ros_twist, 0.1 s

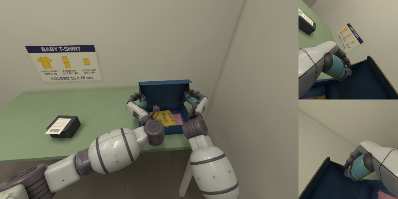R 840 -289 986, 96 27 1, 27 -96 0, 1, tips 20 46 153, 30 67 154, 6 68 155. L 837 -13 981, 96 -28 0, -28 -96 0, 1, tips 21 -52 152, 30 -73 154, 6 -74 154. Base. Head -5 35. Camera 232 -8 1381, 82 -7 -57, -9 -100 0

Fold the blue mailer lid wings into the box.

right_twist: {linear: {x: -0.034, y: 0.001, z: -0.022}, angular: {x: 0.00, y: 0.00, z: 0.00}}
right_gripper: {position: 0.000}
right_thumb: {thumb_x: 0.000, thumb_y: 0.000, thumb_z: 0.000}
right_index: {index_x: 0.000, index_y: 0.000, index_z: 0.000}
right_middle: {middle_x: 0.000, middle_y: 0.000, middle_z: 0.000}
left_twist: {linear: {x: -0.034, y: -0.002, z: -0.028}, angular: {x: 0.00, y: 0.00, z: 0.00}}
left_gripper: {position: 0.000}
left_thumb: {thumb_x: 0.000, thumb_y: 0.000, thumb_z: 0.000}
left_index: {index_x: 0.000, index_y: 0.000, index_z: 0.000}
left_middle: {middle_x: 0.000, middle_y: 0.000, middle_z: 0.000}
cmd_vel: {linear: {x: 0.000, y: 0.000}, angular: {z: 0.00}}
head: {pan: 0.00, tilt: 0.00}
